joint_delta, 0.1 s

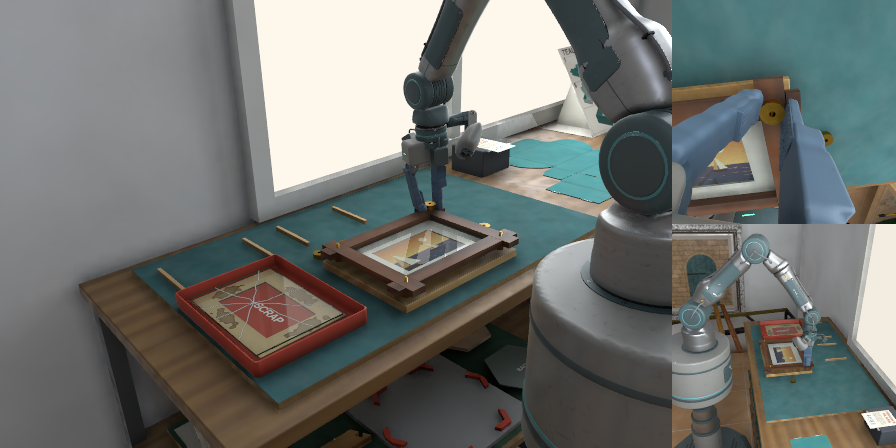R joints 1 39 107 -6 36 -166, 558 -21 71, -2 -6 -100, -17 -98 7, 24. Torso joints 227. Base. Camera -416 672 557, 83 -39 -40, -45 -89 -6

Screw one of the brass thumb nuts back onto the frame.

R500501498504505559490 B500500500
